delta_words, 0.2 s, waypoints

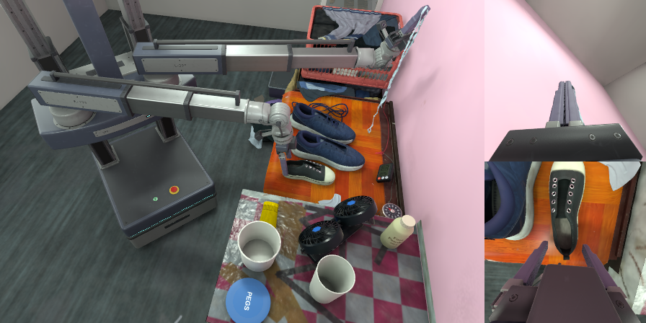R 159 861 643, 20 98 -5, -25 0 -97, 70. L 522 413 858, 4 -91 -41, -91 14 -39, 1. Camera 912, -1 80 61, 100 1 0

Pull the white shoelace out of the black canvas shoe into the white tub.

R up 48 near 1 tipaway 0 L up 49 near 1 close 1
